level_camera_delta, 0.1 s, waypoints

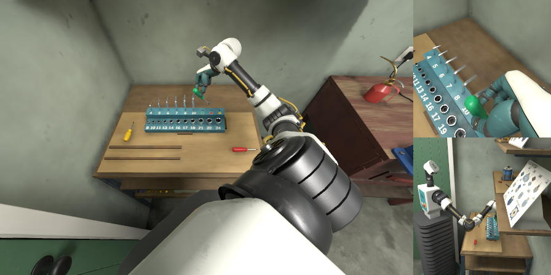R -34 459 569, -25 89 -38, -50 22 84, 10, tips 15 30 124, 15 65 125, 6 45 63, -10 42 56, -22 42 51. Base. Head -43 55. Camera 658, 0 82 57, 100 0 0

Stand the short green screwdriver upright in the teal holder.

R504496508488505514490t501509497i501491498r501499501l500500500 B500500500 E500499
